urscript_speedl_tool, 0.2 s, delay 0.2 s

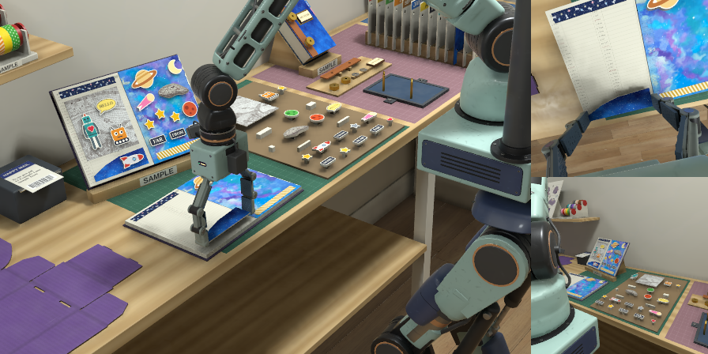R -113 886 1401, 1 100 0, 61 0 79, 123. Base. Camera 917, -2 49 87, 100 4 0

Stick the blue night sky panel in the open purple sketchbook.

speedl(in_tool([0.001, -0.003, 0.016, -0.04, -0.02, 0.00]), a=5)
rq_move(9)
set_base([0.000, 0.000, 0.00])
